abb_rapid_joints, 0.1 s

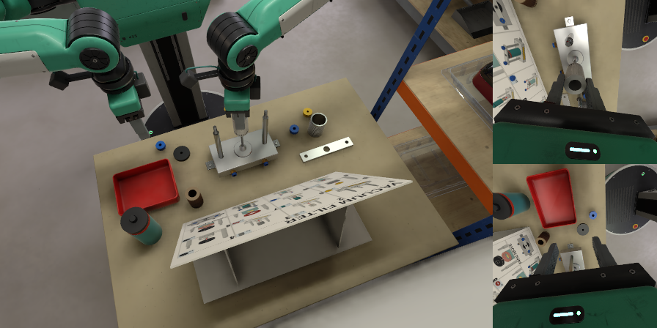R joints 111 35 -98 121 -74 85 -7, 452 -102 216, 1 -1 -100, -100 0 -1, 60. L joints 116 33 -111 115 -73 76 147, 494 107 180, 0 0 -100, -94 34 0, 35. Torso joints 594. Base. Camera 888 -3 745, -44 13 -89, 34 94 -3
T_ROB_R: MoveAbsJ [111.1,35.3,-98.3,120.9,-73.7,85.1,-6.6], vmax, fine, tool0;
T_ROB_R: g_MoveTo 60.0;
T_ROB_L: MoveAbsJ [115.6,32.9,-111.0,115.3,-73.3,75.7,146.7], vmax, fine, tool0;
T_ROB_L: g_MoveTo 34.8;
Set_torso [594.0];
Set_base [0.0,0.0,0.0];

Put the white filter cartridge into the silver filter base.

T_ROB_L: MoveAbsJ [113.2,32.9,-112.6,116.3,-77.1,73.1,148.0], vmax, fine, tool0;
T_ROB_L: g_MoveTo 1.2;
Set_base [-0.1,0.0,0.0];
